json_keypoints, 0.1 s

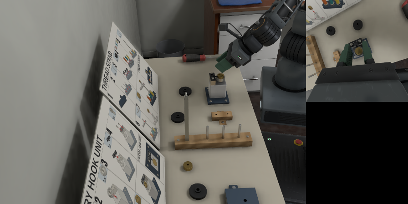R 345 232 144, 71 1 -71, -1 -100 -1, 30. Base. Camera 289 1244 807, 24 -74 -63, -97 -24 -8
{"arm": {"points": [259.9, 231.3, 228.6, 344.8, 256.7, 144.0, 344.5, 207.2, 143.3]}, "base": [0.0, 0.0, 0.000]}

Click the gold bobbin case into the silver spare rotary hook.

{"arm": {"points": [239.4, 230.9, 257.6, 324.3, 266.3, 173.1, 323.7, 196.8, 172.0]}, "base": [0.1, 0.0, 0.000]}
